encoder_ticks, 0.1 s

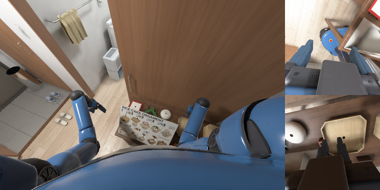R joints 40 -3 104 1 -101 -10, 337 -431 144, 0 1 -100, -49 -87 -1, 24. L joints 16 12 91 14 -111 -26, 478 276 182, -7 -25 -97, -23 -94 26, 94. Torso joints 845. Base. Camera 97 -11 956, 52 -8 -85, -16 -99 0
2505,2012,3229,2054,901,1929,24,2226,2187,3080,2202,791,1756,94,845,0,0,2048

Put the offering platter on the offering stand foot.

2596,1995,3195,2050,953,1837,24,2225,2187,3080,2202,791,1756,94,845,0,0,2048
